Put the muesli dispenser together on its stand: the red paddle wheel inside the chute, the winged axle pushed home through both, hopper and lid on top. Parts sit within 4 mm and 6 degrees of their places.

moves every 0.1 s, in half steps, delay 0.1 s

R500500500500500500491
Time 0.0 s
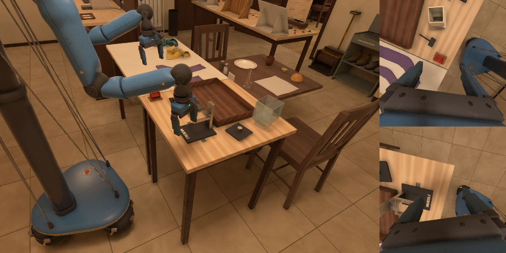C539 R504647429511599501438508422094e420608436 L458624534513599499426509434094e377595525

R499500509502504499500 L495498504502504499500
R498500520504510499500 L489498510504508499500
R498500543506520498500 L476498523506518498500
R498502570512532498500 L462496538509530497500
R496504596516544499500 L448494551513540496500
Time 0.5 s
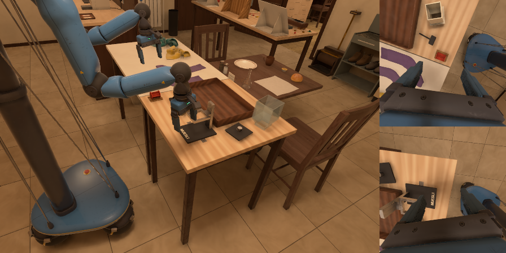C539 R503647436513599504429512431085e419608437 L454624538514599501419512443094e374597526

R496504615521554499500 L437494563518550496500
R496504626523560501500 L431494570522556497500
R496506628523560501500 L427494573522558497500
R497506630526560502500 L427494571523558499500
R495506630529560505500 L427494571526558502500
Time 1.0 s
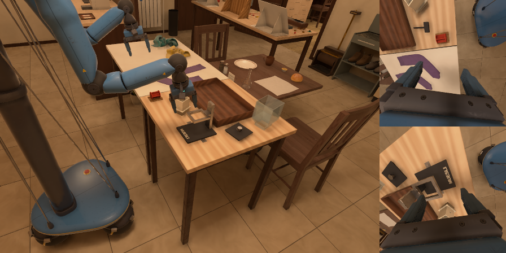C539 R502649469518597515404520480085e416609442 L436622556521597511403522492094e359604528

R497504630528560508500 L427492573528558503500
R497504630528560508500 L427492573527558504500
R497508630528558509500 L427494573527556504500
R498512625529554511500 L429494572529556505500
R499524604524546509500 L437492563527550506500
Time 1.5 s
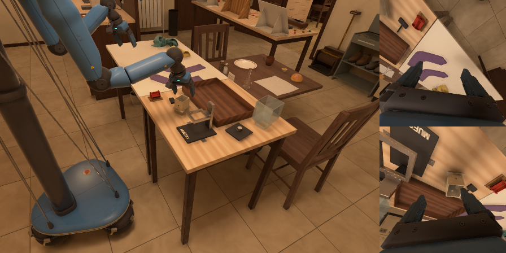C539 R501651505522593528409510540085e418608449 L415620576528593522414514550094e343608528

R499540574519534506500 L448494551523540507500
R499542542512518504500 L462496538516528505500
R501534515 L477496525511518503500
R502520499502502499500 L487498511507510502500
R501508497
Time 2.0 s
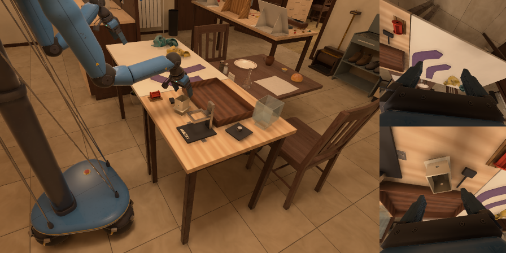C539 R500660519525591534419500559085e420606453 L404619587532591528433501574094e336610527

hold
hold
R500500500
R500506500
R500518500
R500532500500498500500
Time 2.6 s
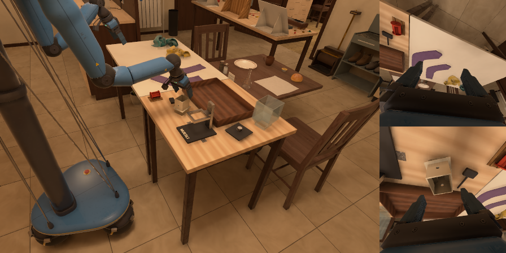C539 R500662519525591534420500559085e420607453 L404619587532591528433500575094e335610526

R499546498
R499548498
R498544501
R498532501
R500520500
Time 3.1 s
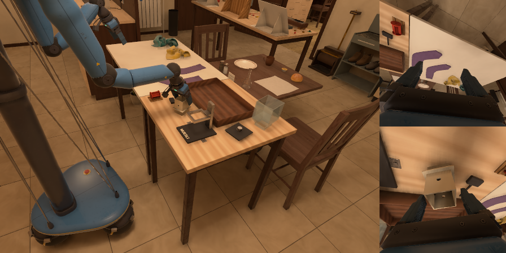C539 R500673519525591534419500559085e421606454 L404619587532591528433500575094e335610526

R500508500
hold
hold
R500500500500500500460
R500500500500500500460
R500500500500500500460
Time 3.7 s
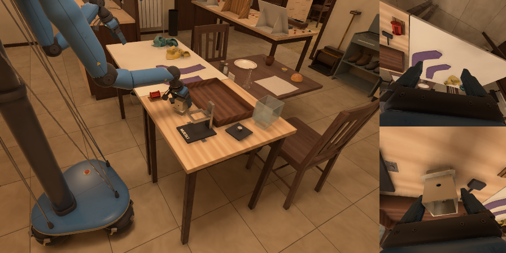C539 R500676519525591534419500559085e421606454 L404619587532591528433500575094e335610526

hold
R499498498500500500460
R500498500500500500490
R500492500500500500490
R500482500500500500490
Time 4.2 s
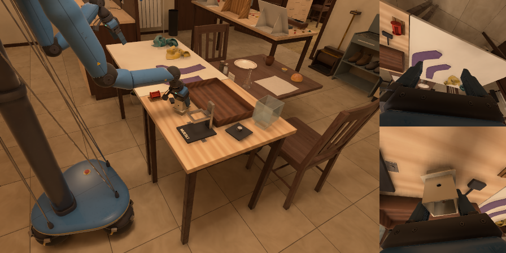C539 R500676519525591534419500559060e421606454 L404619587532591528433500575094e335610526

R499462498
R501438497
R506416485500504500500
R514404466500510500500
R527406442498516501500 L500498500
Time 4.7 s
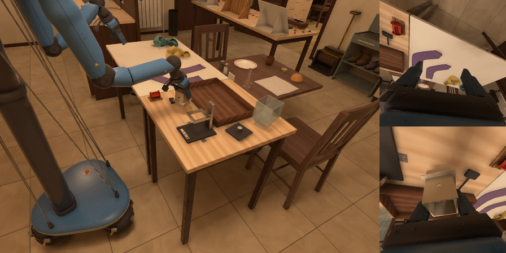C539 R501660516526591534420500561060e420607453 L404619587532591528433500575094e335610526

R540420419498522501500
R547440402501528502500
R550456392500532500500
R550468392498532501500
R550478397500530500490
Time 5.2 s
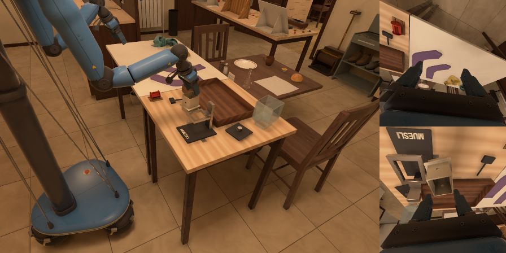C539 R513642492532591526437500578050e421607448 L404619587532591528433500575094e335610526

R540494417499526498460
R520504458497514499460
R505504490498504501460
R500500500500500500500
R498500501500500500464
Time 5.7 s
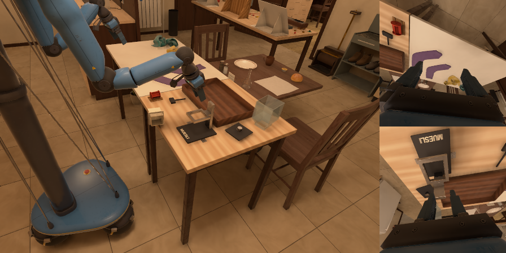C539 R520641478536591521449500586028e424606445 L404619587532591528433500575094e335610526

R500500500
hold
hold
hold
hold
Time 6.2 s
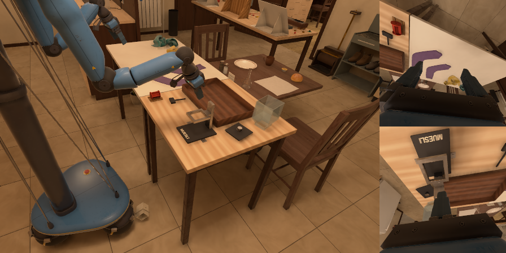C539 R520641478536591521450500586000e424606445 L404619587532591528433500575094e335610526

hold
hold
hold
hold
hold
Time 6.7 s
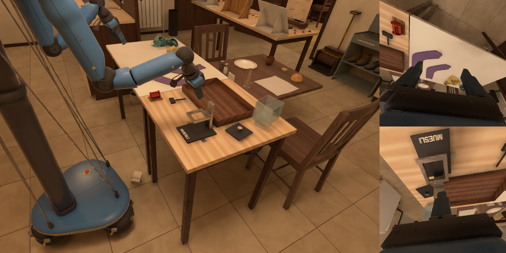C539 R520641478536591521449500586000e424606445 L404619587532591528433500575094e335610526

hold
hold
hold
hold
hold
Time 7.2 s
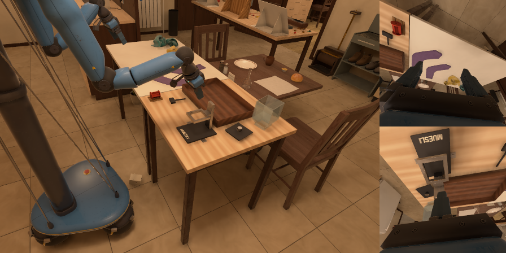C539 R520641478536591521449500586000e424606445 L404619587532591528433500575094e335610526

R491502503501502502540 L491500505500498500500
R478504510499502503540 L481500513500494500500
R457508523499504504540 L466500524500488500500
R437512534500508506540 L451500537498482501500
R419518542499510511540 L434500549498476501500
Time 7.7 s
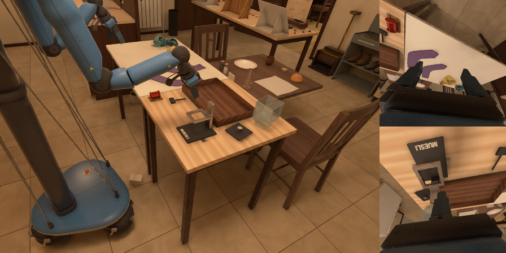C539 R513642482534592520452499588002e421607445 L398619591530591530429500570094e334610526

R405522551500512513540 L421498560501472502500
R398524553500514513540 L415500562501472502500
R398524553497514511540 L417500561500472500500
R398524553497512511540 L429498553502474499500
R396524554498512513500 L444498542503480501500
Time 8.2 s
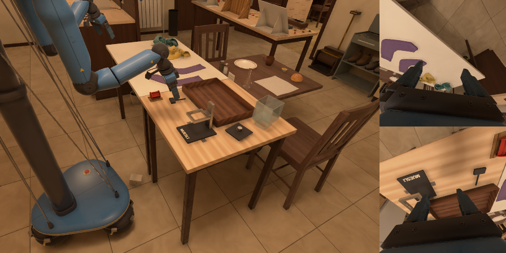C539 R486648496526595514464496593074e407610444 L376619607521591536413501549094e332610528

R396524556498514513500 L463500527501486502500
R396524556498514513500 L479500518501492502500
R396524556500512513500 L490500508503496501500
R396524554498512513500
R396524554498514513500 L500498500500500500500
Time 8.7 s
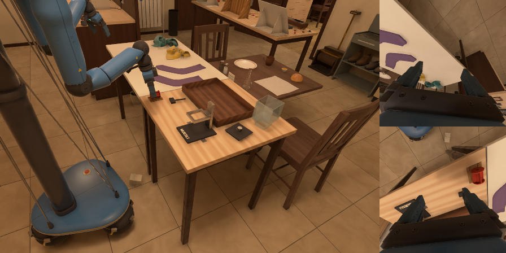C539 R457655510517598509477495597092e401610441 L369619613517591539409500541094e332610529

R396524556498514513500 L500498500
R396524556496514514500
R394522556496514512500
R396522556497514511500
R399522553497512511500
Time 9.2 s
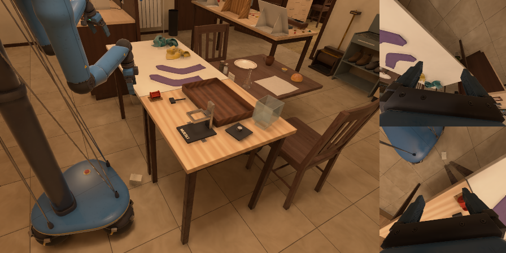C539 R427662525508600504491497600092e401610446 L369619613517591539409500541094e332610529

R414518546497510511500
R430514538497510509500
R452510527498506507500
R472506516499504504500
R488502508
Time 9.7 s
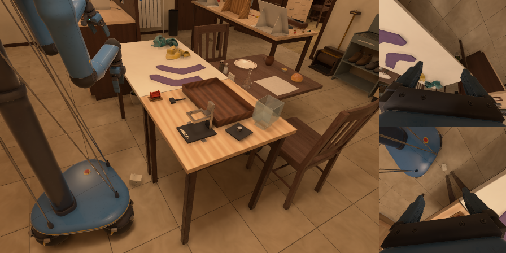C539 R408666535501600500500500600092e400609455 L369619613517591539409500541094e332610529

hold
hold
L500500500
R500502500 L500504500
R500508500e500510500 L500508500e500510500
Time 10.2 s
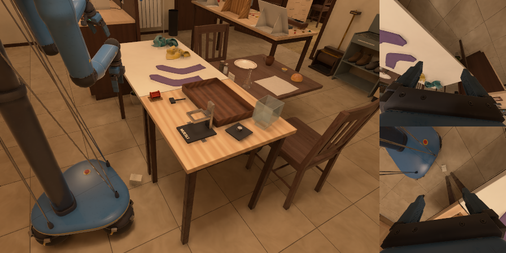C539 R407666535500600500501500600092e400609456 L369619613517591539409500541094e332610529

R500516500e500518500 L500514500e501518502
R500522500e500524500 L500520500e501524502
R500526500e500528500 L500526500e500528500
R500532500e500536500 L500534500e500534500
R500538500e500540500 L500540500e500540500
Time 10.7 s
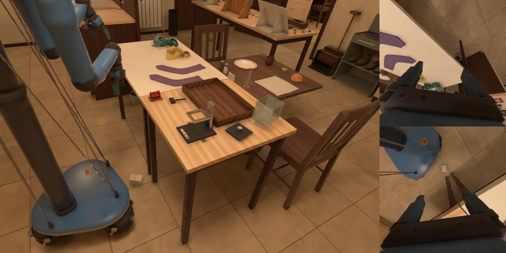C539 R407673535500600500501500600092e400614456 L369625613517591539409500541094e332615529

R500544500e500542500 L500544500e499542498
R500550500e500542500 L500548500e498542494
R500548500e499540498 L500548500e498542494
R499542498e499540498 L500542500e499540498
R499540498e499540498 L500540500e500540500
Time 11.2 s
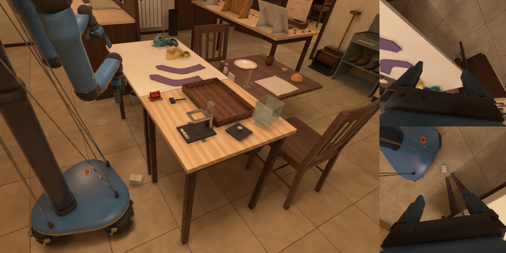C539 R407685536500600500500500600092e400625456 L369638613517591539409500541094e331626529

R500540500e500540500 L500540500e500540500
R500540500e500540500 L499540498e500540500
R500540500e500540500 L499540498e500540500
R500538500e500540500 L500538500e501540502
R500540500e500540500 L500538500e501540502
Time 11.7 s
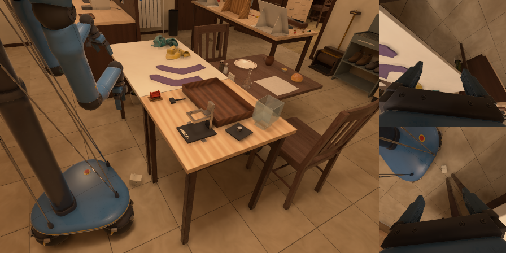C539 R407697535500600500500500600092e400636456 L369649613517591538409500541094e331637528

R500538500e500540500 L500538500e501540502
R500540500e500540500 L500540500e500540500
R500540500e500540500 L500540500e500540500
R500538500e500540500 L500538500e500540500
R500536500e500540500 L500536500e501540502
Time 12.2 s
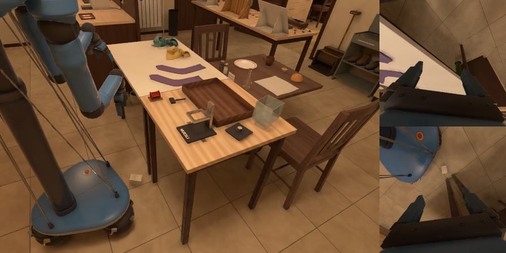C539 R407708535500600500500500600092e400648456 L369661613517591539409500541094e331649528

R500540500e500540500 L500540500e500540500
R500542500e499540498 L500542500e499540498
R500540500e499540498 L499540498e500540500
R499538498e499540498 L499538498e501540502
R499536498e499540498 L500536500e501540502
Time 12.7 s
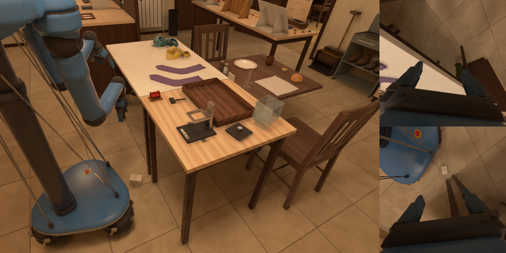C539 R407719536500600500500500600092e400659456 L369672613517591538409500541094e331660528

R500540500e500540500 L500540500e500540500
R500540500e500540500 L500540500e500540500
R500538500e500540500 L500538500e501540502
R500540500e500540500 L500540500e500540500
R500540500e500540500 L500538500e500540500
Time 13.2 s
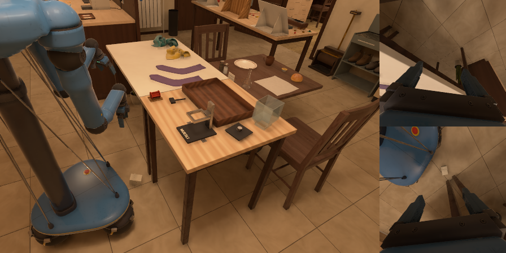C539 R407730535500600500500500600092e400670456 L369683613517591539409500541094e331671529

R500540500e500540500 L500540500e500540500
R500540500e500540500 L500540500e500540500
R500540500e500540500 L500540500e500540500
R500540500e500540500 L500540500e500540500
R500538500e500540500 L500538500e500540500
